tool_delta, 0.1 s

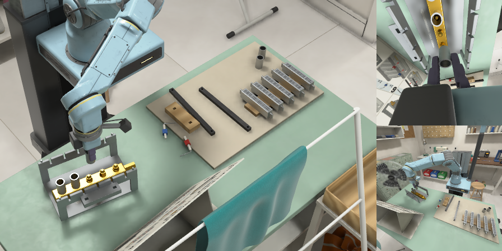R -205 1232 973, 0 100 1, -48 -1 88, 21. Camera 1369, 2 75 66, 100 -3 0

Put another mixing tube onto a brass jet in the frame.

R511496531501500500479
